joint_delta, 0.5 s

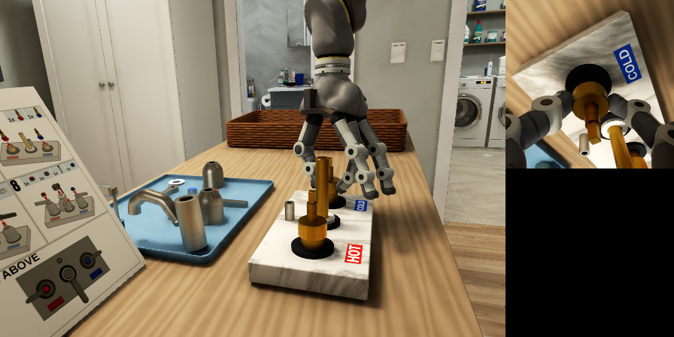R joints 0 21 -16 128 14 43 158, 470 -56 920, -2 16 -99, -91 40 9, 32, tips 0 -28 175, 30 95 176, 0 27 179, -30 100 175. Torso joints 778. Base. Camera 327 537 1117, 43 -86 -28, -90 -43 -5

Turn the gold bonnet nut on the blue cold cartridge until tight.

R507500507501495501545503t500498500i500500499m500502500r500500500 B500500500
